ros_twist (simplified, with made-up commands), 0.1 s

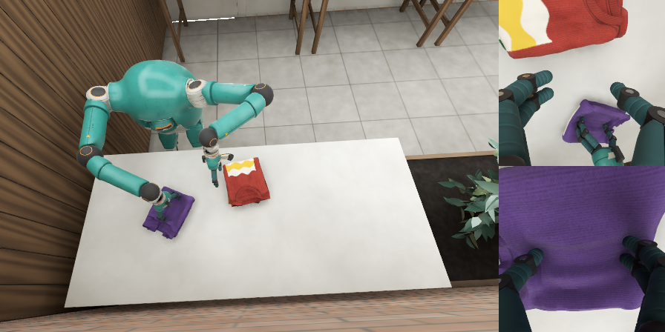R 564 64 823, -2 2 -100, -90 44 3, 94, tips 0 -56 146, 12 56 147, -12 55 147. L 474 304 961, 23 -1 -97, 97 0 23, 69, tips 0 44 146, 12 -42 147, -12 -43 146. Base. Camera 915 465 1963, -43 -2 -90, 4 100 -4

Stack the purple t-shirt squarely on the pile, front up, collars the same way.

right_twist: {linear: {x: -0.047, y: 0.008, z: 0.000}, angular: {x: 0.01, y: -0.01, z: -0.46}}
right_gripper: {position: 0.092}
right_thumb: {thumb_x: 0.000, thumb_y: 0.000, thumb_z: 0.000}
right_index: {index_x: 0.000, index_y: 0.000, index_z: 0.000}
right_middle: {middle_x: 0.000, middle_y: 0.000, middle_z: 0.000}
left_twist: {linear: {x: 0.000, y: 0.000, z: 0.000}, angular: {x: 0.00, y: 0.00, z: 0.00}}
left_gripper: {position: 0.070}
left_thumb: {thumb_x: 0.000, thumb_y: 0.000, thumb_z: 0.000}
left_index: {index_x: 0.000, index_y: 0.000, index_z: 0.000}
left_middle: {middle_x: 0.000, middle_y: 0.000, middle_z: 0.000}
cmd_vel: {linear: {x: 0.000, y: 0.000}, angular: {z: 0.00}}
